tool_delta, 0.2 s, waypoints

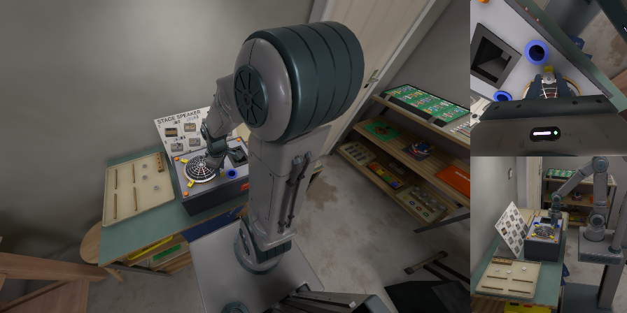R -66 549 383, 0 100 2, -36 2 -93, 29. Base. Camera 1599, 0 77 64, 100 0 0

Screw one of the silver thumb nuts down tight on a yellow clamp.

R500500500500500443500 B500500500
